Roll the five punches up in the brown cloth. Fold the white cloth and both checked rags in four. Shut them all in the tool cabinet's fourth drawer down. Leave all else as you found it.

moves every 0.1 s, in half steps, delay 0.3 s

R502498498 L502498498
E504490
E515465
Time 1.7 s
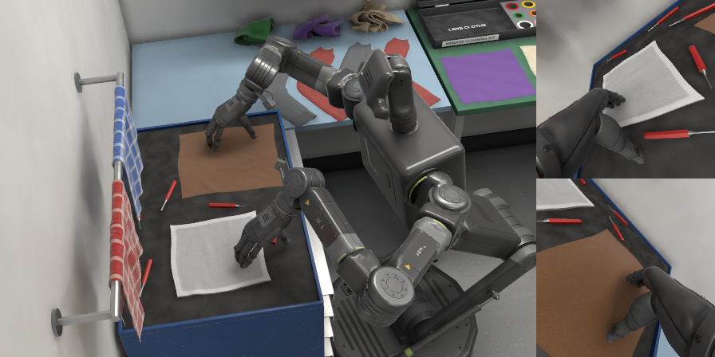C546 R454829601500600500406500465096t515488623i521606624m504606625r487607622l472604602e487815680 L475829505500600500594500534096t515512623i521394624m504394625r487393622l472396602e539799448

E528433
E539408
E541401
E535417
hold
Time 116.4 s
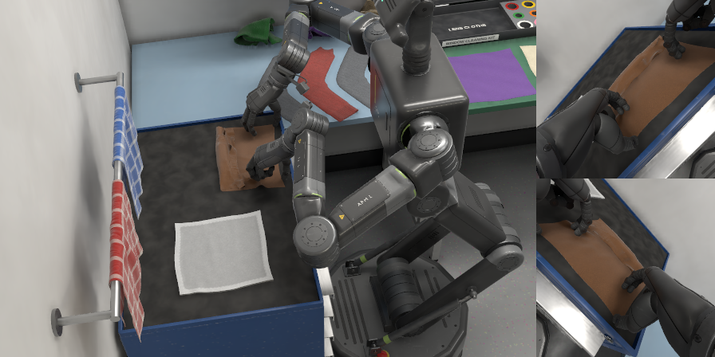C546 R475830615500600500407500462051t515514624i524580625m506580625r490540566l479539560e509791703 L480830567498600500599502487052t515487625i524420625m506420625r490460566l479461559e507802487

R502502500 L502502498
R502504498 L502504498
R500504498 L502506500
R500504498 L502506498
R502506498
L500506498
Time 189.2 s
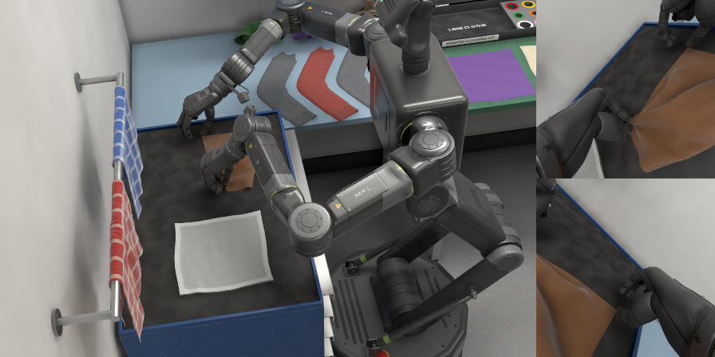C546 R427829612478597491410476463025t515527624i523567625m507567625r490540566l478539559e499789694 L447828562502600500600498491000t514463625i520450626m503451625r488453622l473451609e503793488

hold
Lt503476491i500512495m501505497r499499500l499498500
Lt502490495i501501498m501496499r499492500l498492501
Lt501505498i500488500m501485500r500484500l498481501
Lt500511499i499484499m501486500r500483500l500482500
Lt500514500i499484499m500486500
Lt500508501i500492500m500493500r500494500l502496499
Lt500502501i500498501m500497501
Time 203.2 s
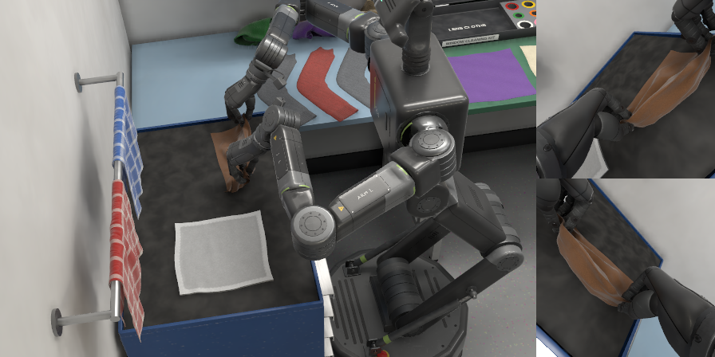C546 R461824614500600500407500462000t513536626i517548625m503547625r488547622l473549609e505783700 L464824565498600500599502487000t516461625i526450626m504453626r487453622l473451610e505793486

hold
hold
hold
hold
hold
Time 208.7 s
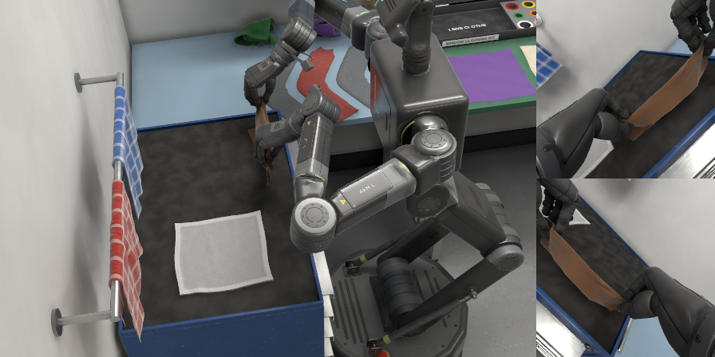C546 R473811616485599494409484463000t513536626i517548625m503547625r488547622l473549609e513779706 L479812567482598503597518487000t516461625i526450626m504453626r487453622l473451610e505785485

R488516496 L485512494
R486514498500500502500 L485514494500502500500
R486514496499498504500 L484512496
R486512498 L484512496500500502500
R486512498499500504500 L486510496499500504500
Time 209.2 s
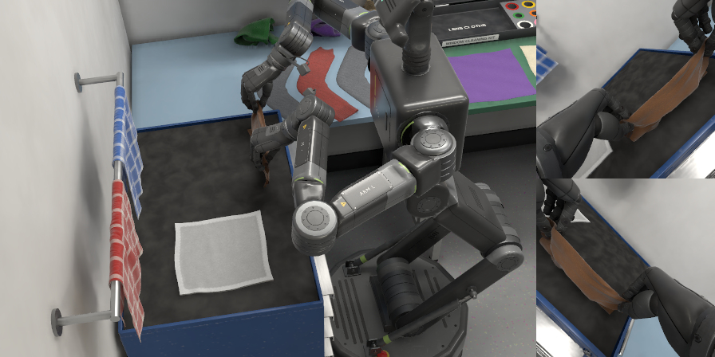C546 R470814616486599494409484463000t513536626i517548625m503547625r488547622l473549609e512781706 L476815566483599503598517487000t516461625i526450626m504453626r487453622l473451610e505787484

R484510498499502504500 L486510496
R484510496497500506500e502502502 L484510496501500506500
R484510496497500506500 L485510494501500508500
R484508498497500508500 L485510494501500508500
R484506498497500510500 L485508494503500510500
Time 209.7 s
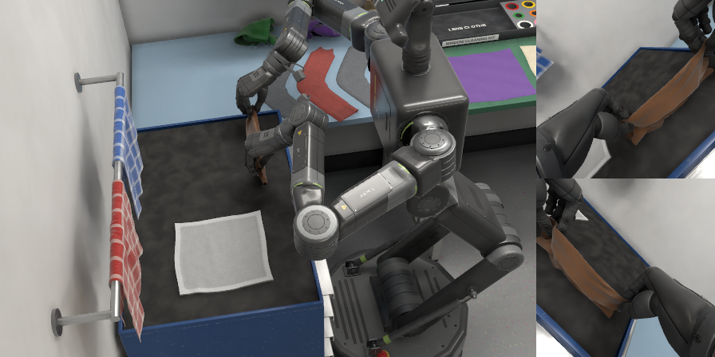C546 R466818615483598493409482462000t513536626i517548625m503547625r488547622l473549609e512783706 L472818566482598502597518486000t516461625i526450626m504453626r487453622l473451610e506790483

R484506498496500512500 L482508496502500512500
R484506498496500514500 L484506496502500512500
R482504496494500513500 L484504496502500514500
R482506496494500513500 L484504496502500514500
R484504496494500513500 L484506496502500514500
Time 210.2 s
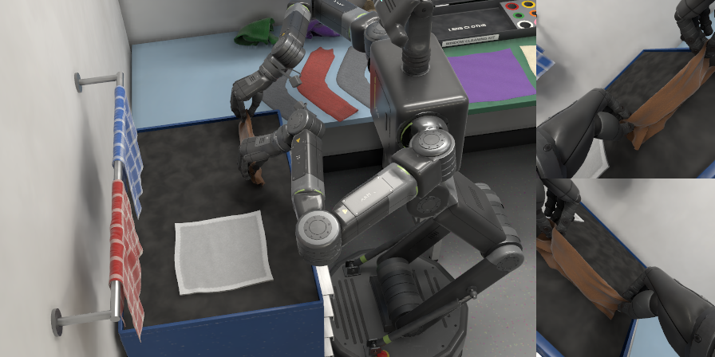C546 R461821615477597490411475463000t513536626i517548625m503547625r488547622l473549609e512785706 L467821565474597504596526487000t516461625i526450626m504453626r487453622l473451610e508793481

R486504498494500513500 L485506494502500514500
R484504498494500513500 L485506494502500514500
R484506498494500513500 L487506494502500514500e509510491
R486506496494500515500 L486506496502500514500e507508493
R486506498494500515500 L486506496502500516500
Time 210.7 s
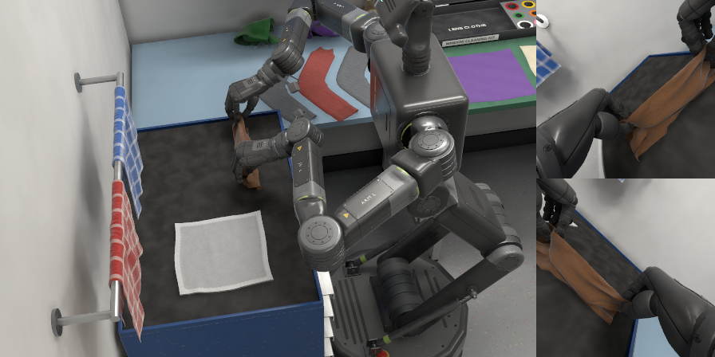C546 R457822614466593486414463464000t513536626i517548624m503547625r488547622l473549609e514788707 L462823565463593505592537487000t516461625i526450626m504453626r487453622l473451610e509796480

R488508498494500513500 L486508496502500514500
R488506498494500513500 L488506496502500514500
R488506496494500513500 L488506496502500514500
R490506497496500514500 L490506497502500514500
R492506497496500512500 L491506495502500512500
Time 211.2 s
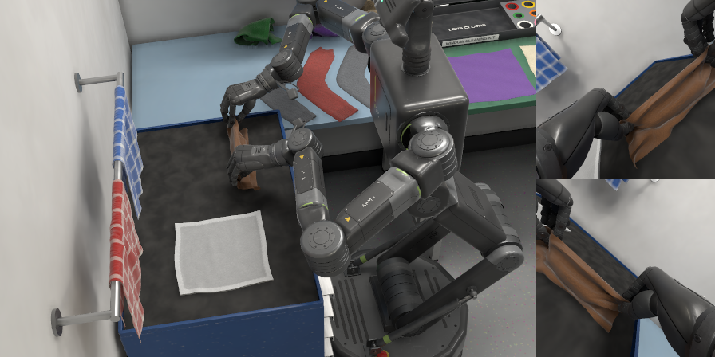C546 R452824614456588482419452467000t513536626i517548624m503547625r488547622l473549609e515791707 L458824564452588506587548488000t516461625i526450626m504453626r487453622l473451610e511799479

R492504497497500510500 L492504497503502510500
R494502499497500508500 L494502497501500508500
R496500499 L498502498
hold
hold
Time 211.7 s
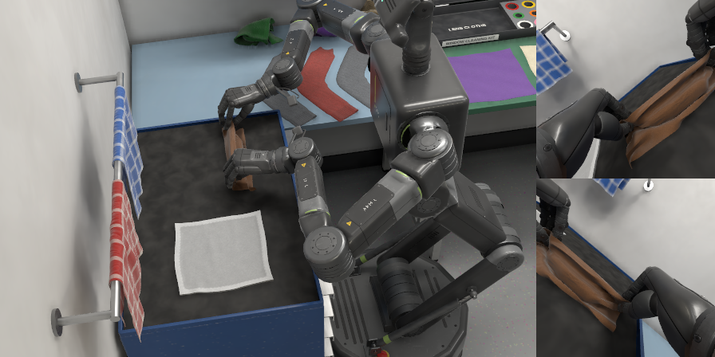C546 R449826613447582478424443468000t513536626i517548624m503547625r488547622l473549609e516795707 L455826564443582508581557489000t516461625i526450626m504453626r487453622l473451610e513803478

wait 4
L500498498
L498498498
hold
hold
hold
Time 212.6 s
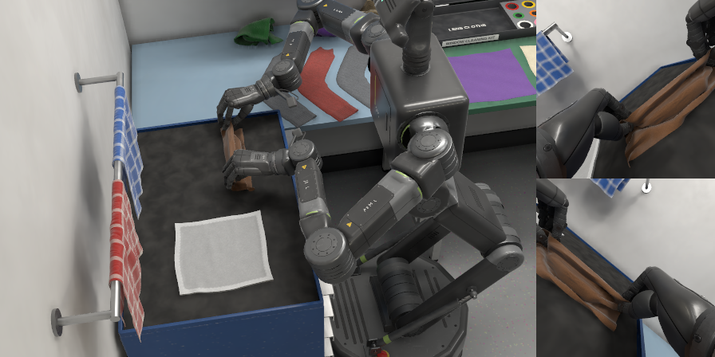C546 R449826613446581478425441469000t513536626i517548624m503547625r488547622l473549609e517795707 L454826564442581508580559489000t516461625i526450626m504453626r487453622l473451610e513803478

R504496499 L504496499
R506494499 L506494499
R508490499 L510490499
R512488500500500498500 L514490502500500498500
R514488500503500496500 L516488502
R516490500503500496500 L516490502501500496500
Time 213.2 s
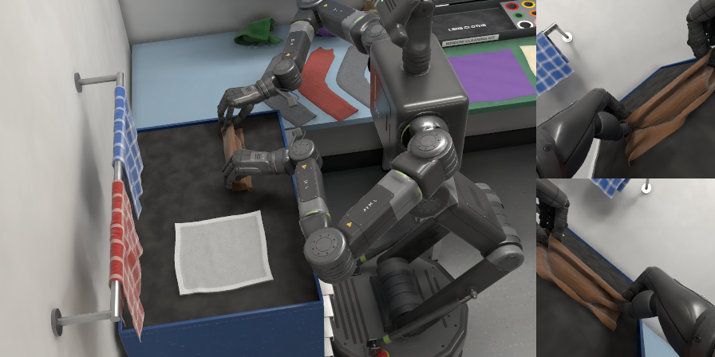C546 R449826613446581478425441469000t513536626i517548624m503547625r488547622l473549609e517795707 L454826564442581508580559489000t516461625i526450626m504453626r487453622l473451610e513803478

R516494500503500496500 L516492502e494486499
R516496500501500496500 L518494500499502496500e496490501
R516500498501500496500 L518498500499502496500e498496502
R516502498503500496500 L516502500499500494500e500502502
R514506500503500496500 L516506500e499502504
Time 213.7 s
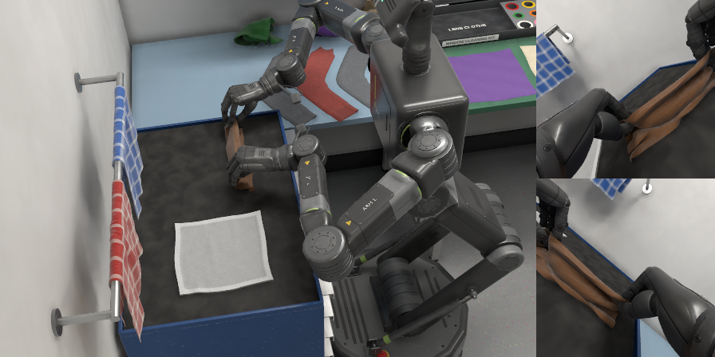C546 R452824614448583479424444468000t513536626i517548624m503547625r488547622l473549609e517794708 L458824564444582508582557489000t516461625i526450626m504453626r487453622l473451610e512802478

R514506500503500496500 L516506500501500496500
R514508500501500496500 L516508500501500496500
R514506500501500496500 L514506500499500496500
R514506500503500496500 L514506502499500496500
R512504500503500496500 L512506502499500496500
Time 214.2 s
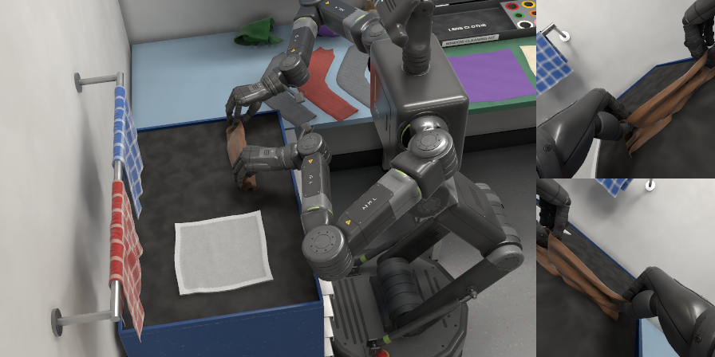C546 R455825614450584480422446468000t513536626i517548625m503547625r488547622l473549609e518793709 L461825565447584507583554488000t516461625i526450626m504453626r487453622l473451610e512802479

R510502499 L510504499
L508502499500500498500
hold
hold
hold
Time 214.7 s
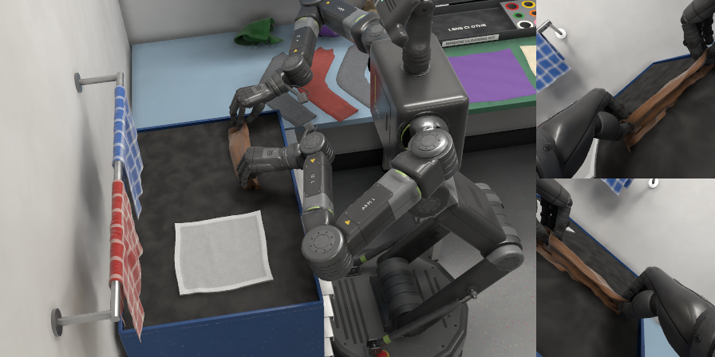C546 R458827614453586481420449467000t513536626i517548625m503547625r488547622l473549609e519793709 L464827565450586507585551488000t516461625i526450626m504453626r487453622l473451610e512803479

hold
hold
R502498498
hold
hold
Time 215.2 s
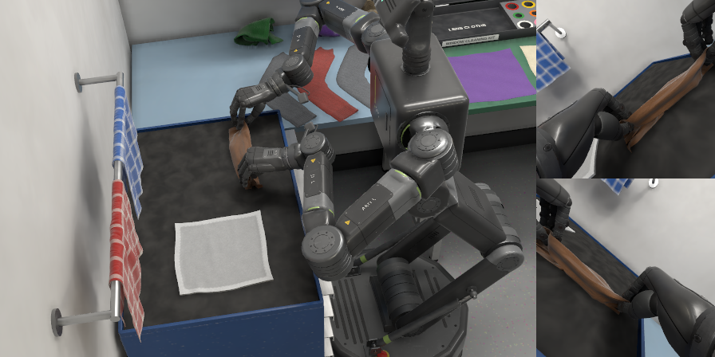C546 R458827614453586481420449467000t513536626i517548625m503547625r488547622l473549609e519793709 L464827565450586507586550488000t516461625i526450626m504453626r487453622l473451610e512803479

hold
hold
hold
hold
hold
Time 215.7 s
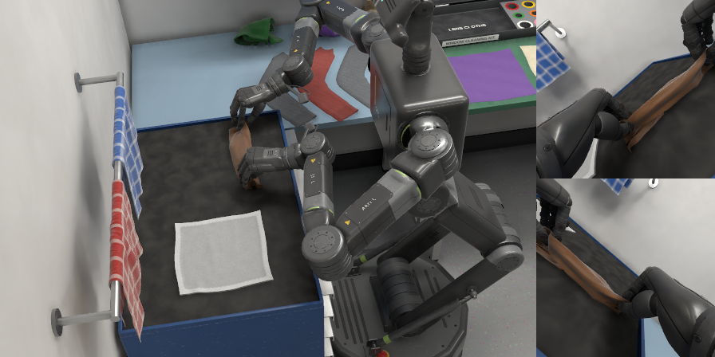C546 R459827614453586481420449467000t513536626i517548625m503547625r488547622l473549609e519793709 L464827565450586507585551488000t516461625i526450626m504453626r487453622l473451610e512803479

hold
hold
hold
R502498500503500496500t504530488i502487495m501494497r500501500 L500496498501500496500t502475490i494513495m501506497r500499500
R500496500503500492500t503519493i502494498m501502499r499506501l499505501 L500496498499500494500t501486494i495506497m500499498r500494500l499495500
R498494498506502489500t502502498i503511502m500513501r499513501l499511501 L498494498499500490500t500501498i496494499m500487500r500487500l499488500
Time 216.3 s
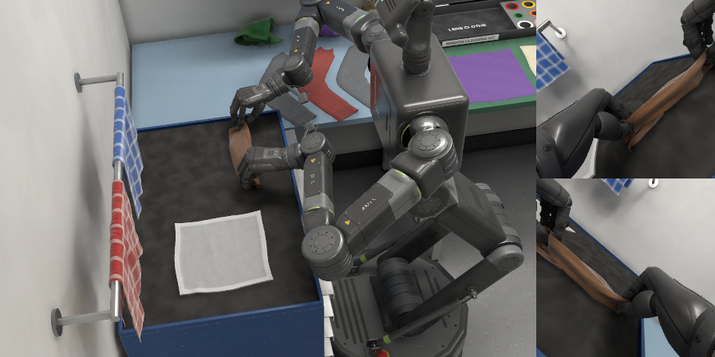C546 R459827614453586481420449467000t513536626i517548625m503547625r488547622l473549609e519793709 L464827565450586507585551488000t516461625i526450626m504453626r487453622l473451610e512803479

R498492498506502487500t502492499i502516502m501513500r500515501l500517500 L498492500498500486500t500510500i497487500m500486500r500485501l499480501
R498492498506500485500t501489499i502512499m500515500r501509499e483480492 L496490499498500484500t501512500i498485499m500485500r501491499l500487500
R498490498506500483500i501509499m500509500r500507499 L496490499498500482500t500510501r500493500
R496490497508500483500m500504500 L496490497498500482500t500504500i499496500m500496500r500496500l501499499
R496488497508500485500t500499500i500502500r500503500l500501500 L496486497498500484500e491474505
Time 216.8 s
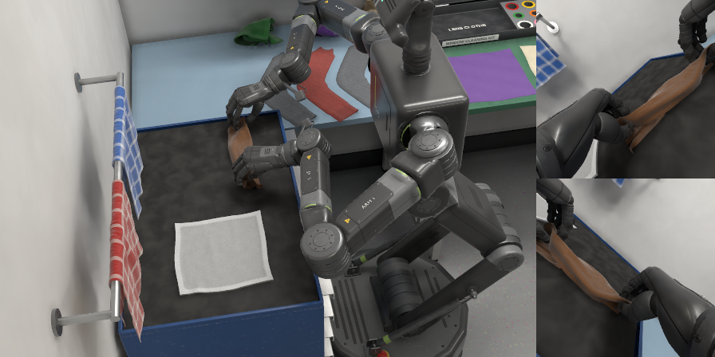C546 R458826614460590484416457466010t515534624i520560627m504559625r487561623l472563609e517792708 L464826565457590506589543488010t515466624i522441625m504440625r487439622l472435610e511801480

R496488497506500487500 L496488497498500486500i500501500
R498488498504500488500 L498490500498500488500
R498492498503500490500 L500492500499500490500
R500492498503500492500 L500494500499500492500
L500494498t500499500
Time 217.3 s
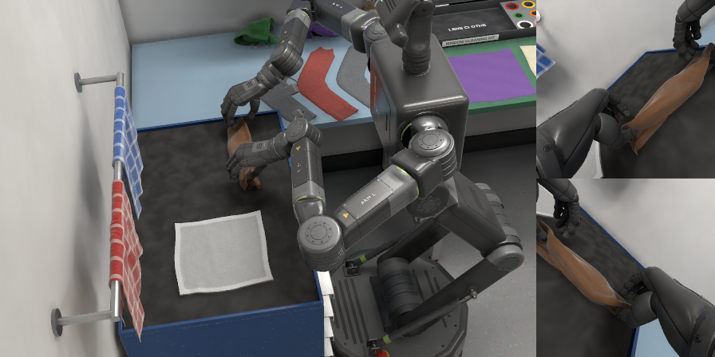C546 R458825614472595489412470464023t515528624i521566625m504565625r488566622l472568609e513788706 L463824565470595504594530487023t515472624i521434625m504434625r487435622l473432609e509796481

hold
hold
hold
R500494498502500498500 L500490498501500496500
R500490498503500496500 L498480498499500492500
R499482496503500494500 L497470494498502486500
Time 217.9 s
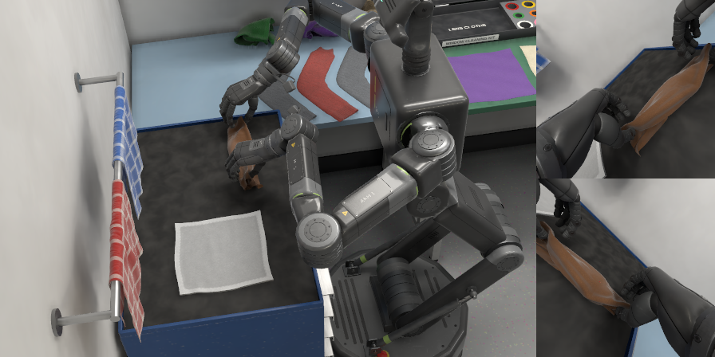C546 R458824614477597490410475464023t515528624i521566625m504565625r488566622l472568609e511786705 L463824565475597504596526487022t515471624i521434625m504434625r487435622l473432609e508794482

R498478498503500490500 L496466487496504481500
R496476497506500489500 L493470475496506483500
R494476497506500489500 L491480462498510488500
R491478495506500489500 L490490456499512492500
R487478494505502491500 L490492452499512492500
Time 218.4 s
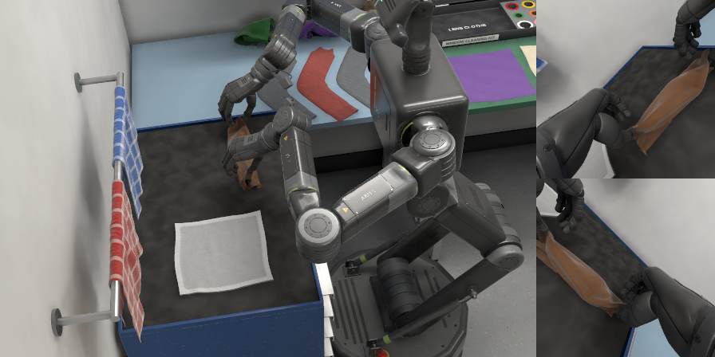C546 R457821614482598492409480463023t515528624i521566625m504565625r488566622l472568609e509785704 L462818564484599502598516485022t515471624i521434625m504434625r487435622l473432609e507791482

R483482494503502490500 L492494455499512494500
R482486496503502492500 L492494457499512494500e529490465
R480490497503502492500 L492494457499512494500
R480490497503504492500 L492494457499512494500
R480488497503504492500 L492492457499512494500
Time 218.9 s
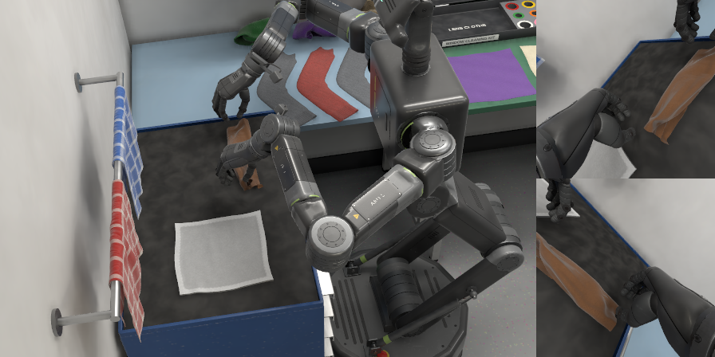C546 R454817613490599496407490464023t515528624i521566625m504565625r488566622l472568609e505782700 L460816554492600502597508475022t515471624i521434625m504434625r487435622l473432609e513788474

R482488498503502492500 L492494457499512494500
R484490498503502494500 L493494463499512496500
R484492498503502494500 L494494467499510496500
R488494498 L495496475498506498500
R492494499500502498500 L496496481498504498500
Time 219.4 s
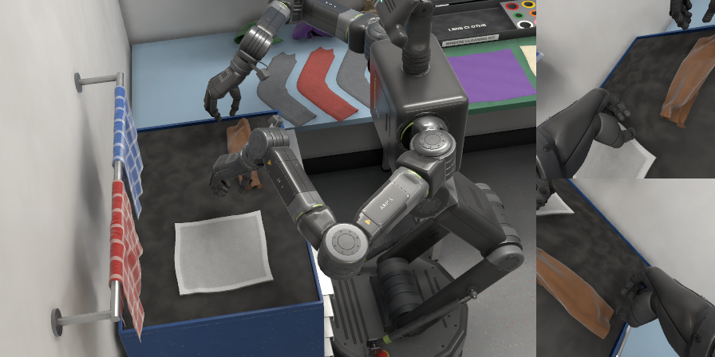C546 R450815613496600499406496465023t515528624i521566625m504565625r488566622l472568609e501780696 L458816544497600501594503467022t515471624i521434625m504434625r487435622l473432609e519787468

hold
hold
R502498500 L502498500500500500500
hold
hold
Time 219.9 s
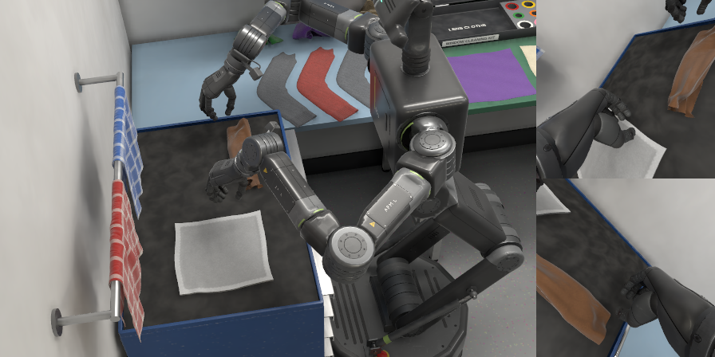C546 R447814613499600500406499467023t515528624i521566625m504565625r488566622l472568609e499779694 L456815539500600500592500461022t515471624i521434625m504434625r487435622l473432609e522786465

hold
hold
hold
L504500501
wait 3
B500501500
B500507500
B500519499
B500533499
